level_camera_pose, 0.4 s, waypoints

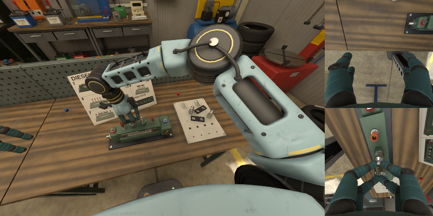R -129 419 273, 25 97 1, -4 0 100, 5, tips 18 -11 130, 19 11 130, -19 5 128, -19 -5 128. L -443 291 94, 0 100 0, 98 0 22, 112, tips 19 66 131, 19 -66 131, -19 -66 131, -19 66 131. Base. Head -13 52. Camera 596, 0 78 62, 100 0 0
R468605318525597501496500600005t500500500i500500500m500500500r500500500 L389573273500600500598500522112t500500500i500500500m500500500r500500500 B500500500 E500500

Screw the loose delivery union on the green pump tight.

R467605316521597486556500583000t500522488i500469480m500474482r500526482
